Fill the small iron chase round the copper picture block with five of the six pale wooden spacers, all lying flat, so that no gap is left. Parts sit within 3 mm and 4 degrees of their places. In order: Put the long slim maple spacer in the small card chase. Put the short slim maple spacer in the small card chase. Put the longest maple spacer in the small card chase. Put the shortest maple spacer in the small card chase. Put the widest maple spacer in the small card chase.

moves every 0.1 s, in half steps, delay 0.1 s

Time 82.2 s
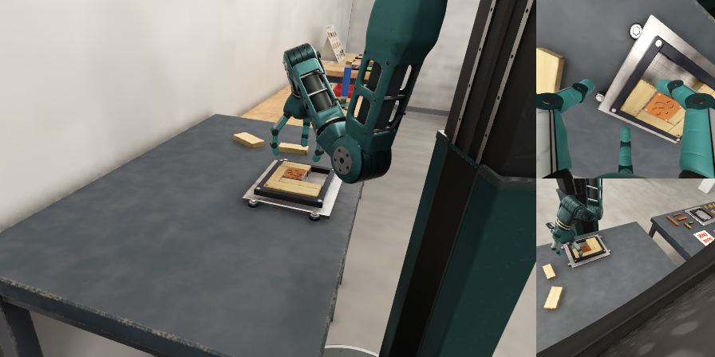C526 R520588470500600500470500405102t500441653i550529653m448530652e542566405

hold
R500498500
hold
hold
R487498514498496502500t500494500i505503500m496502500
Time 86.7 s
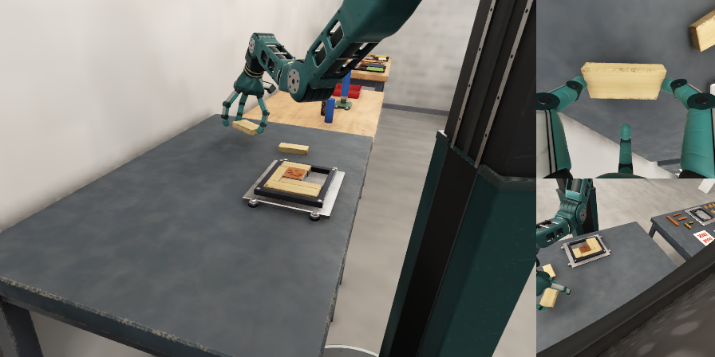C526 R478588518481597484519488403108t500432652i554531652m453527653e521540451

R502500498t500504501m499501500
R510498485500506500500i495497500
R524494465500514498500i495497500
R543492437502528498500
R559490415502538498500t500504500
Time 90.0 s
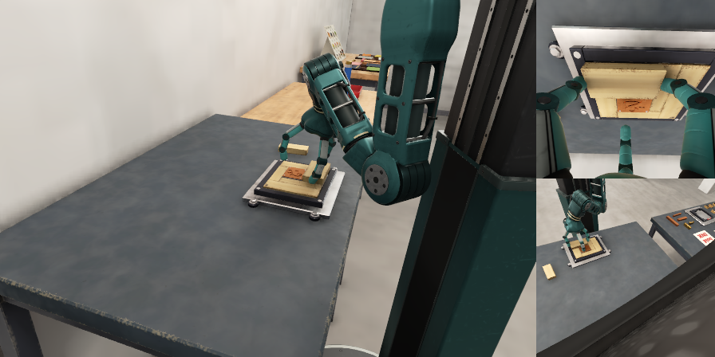C526 R523592453476597509428488431109t500431652i555531652m452528653e553566386

R498502500
R500502500
hold
hold
R502502502
hold
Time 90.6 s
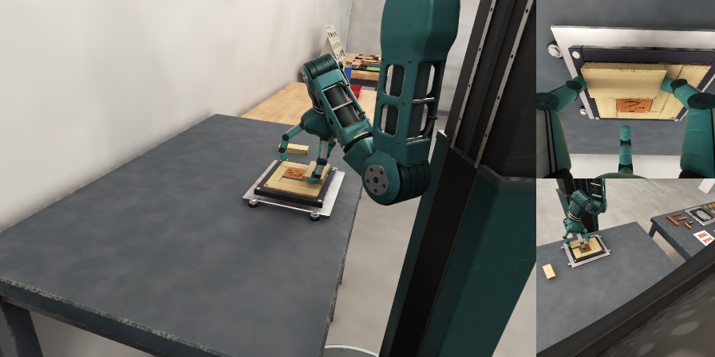C526 R523592453476597508428488431109t500431652i555532652m452528653e553566386

hold
R500502500
hold
hold
R500504500
R500506500
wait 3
R498504500500500502500t500502500i498499500
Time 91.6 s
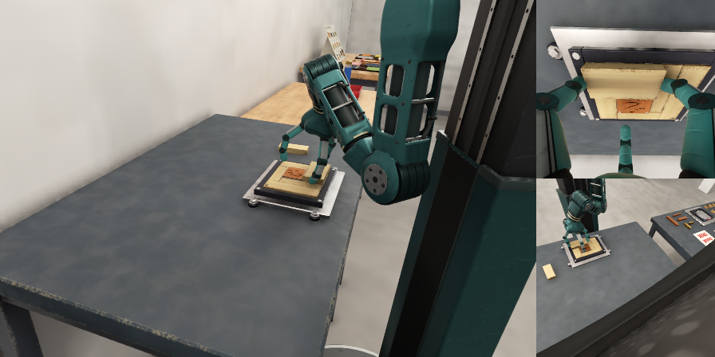C526 R523592453476597508428488431109t500431652i554531652m452528653e553566387

R498504502498500502500t500499500i499500500
Ri501501500m499501500
Rt500499500i501501500m498501500
Rt500498500i502501500m497502500
Rt500497500i503502501m497502500
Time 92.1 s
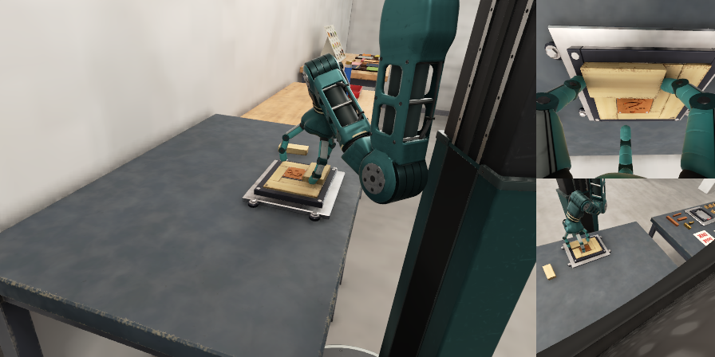C526 R523593454475597506428486432111t500429652i555532651m451528653e552566387

Rt500494500i508505501m489506500
Ri512507501m487508500
Rt500499501i513508500
R500504496t500502500i512507499
R500502496t500502500i509505498
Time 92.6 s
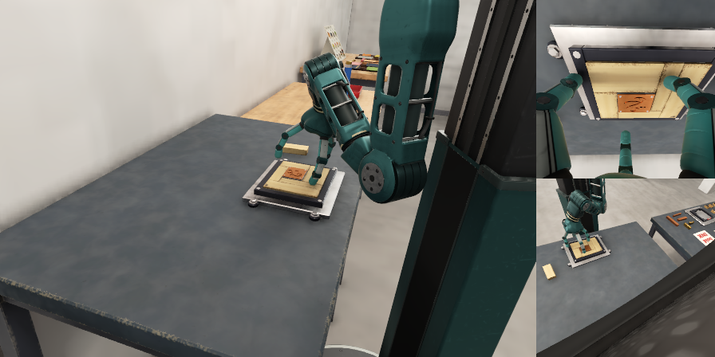C526 R523592454475597506428486432131t500424652i563536653m437536653e552566388

R500498496t500501500
R500490498
R500478500i497498501
R503472508i494497501
R508472519
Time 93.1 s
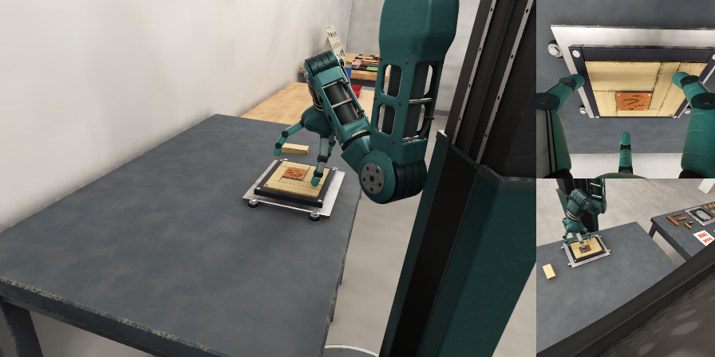C526 R523589453475597507428486431135t500426652i569540652m436537653e551567389

R515470528
R518464536
R516468534
R513478527
R508490515
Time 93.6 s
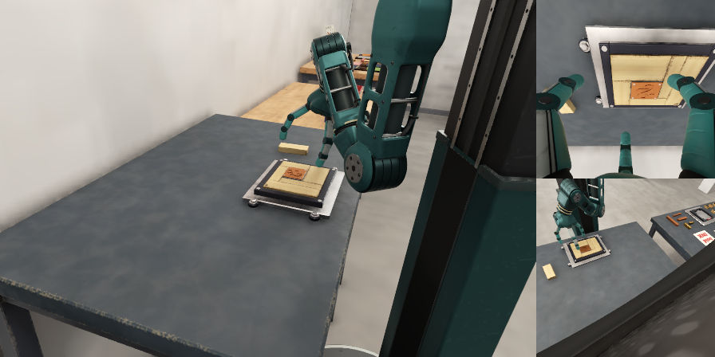C526 R527581461475597507428486432132t500426652i565537652m436537653e546567400

R503496506
hold
hold
R500498500
R500490500e500490498
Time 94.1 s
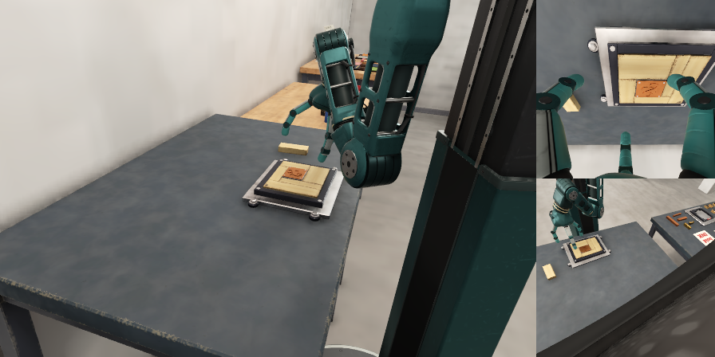C526 R527580462475597507428486432132t500426652i565537652m436537653e546567401

R500474500e500474498
R500458500e500460500
R500448500e499456506
R500448500e497456506
R500452500e498456504
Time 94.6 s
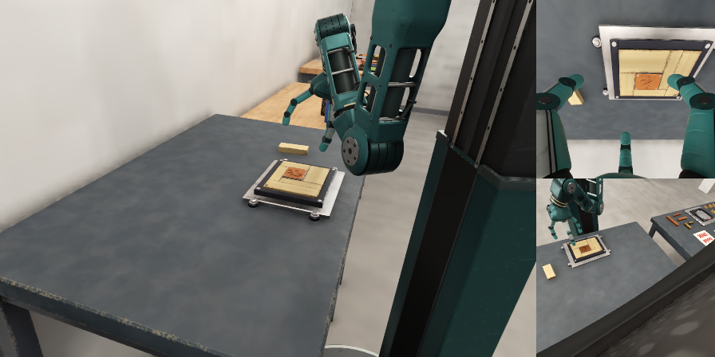C526 R527570462475597507428486432132t500426652i565537652m436537653e546557402

R500458500e500456500
R500460500e502458498
R500468500e503458492
R500482500e503472490
hold
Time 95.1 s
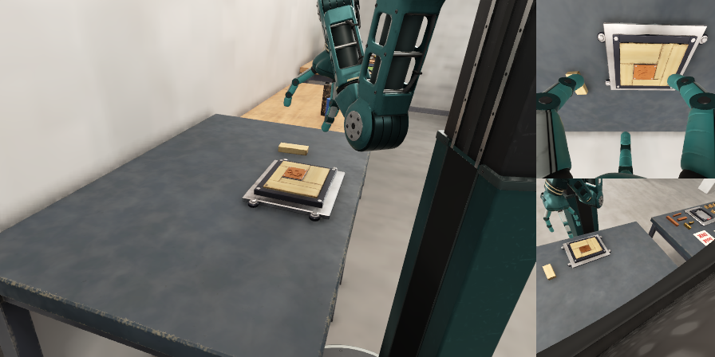C526 R527560463475597507428486432132t500426652i565537652m436537653e546547401

hold
R500500500
hold
hold
hold
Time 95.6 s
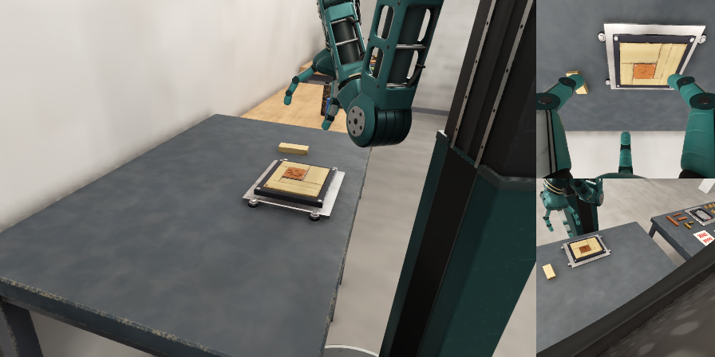C526 R527560462475597507428486432132t500426652i565537652m436537653e546547401

hold
hold
hold
hold
hold
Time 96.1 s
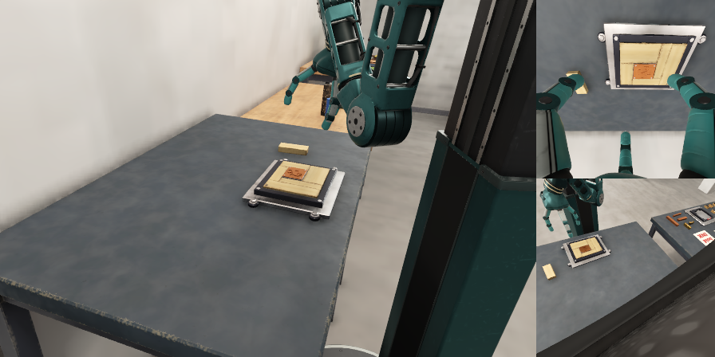C526 R528560462475597507428486432132t500426652i565537652m436537653e546547401

done
